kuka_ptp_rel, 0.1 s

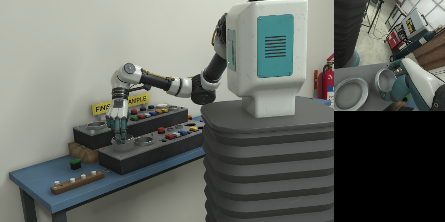R joints 10 44 107 81 -94 -61, 399 -316 110, 3 0 -100, 17 99 0, 69, tips 12 6 124, 24 88 125, 7 91 125, -10 43 56, -22 41 51. Torso joints 442. Base. Camera 335 1038 535, -7 -97 -24, -99 9 -6

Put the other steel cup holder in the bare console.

PTP_REL {A1 -0.11, A2 0.08, A3 -0.04, A4 0.05, A5 0.12, A6 -0.10}
GRIP(53.7)
